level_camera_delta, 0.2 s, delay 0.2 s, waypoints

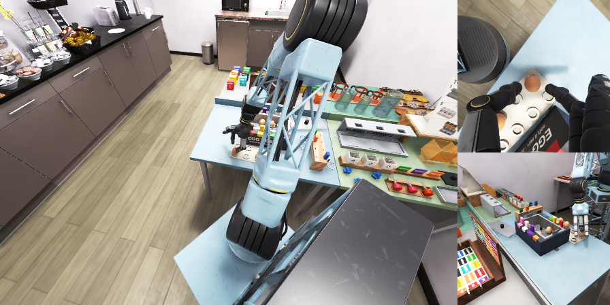R 41 737 665, -24 97 -6, -38 -4 92, 46, tips 0 -36 176, 30 114 166, 0 33 178, -30 125 157. Camera 1583, 0 77 64, 100 0 0

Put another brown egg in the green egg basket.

R501531499500501499501t500500500i500506495m500500500r500500501
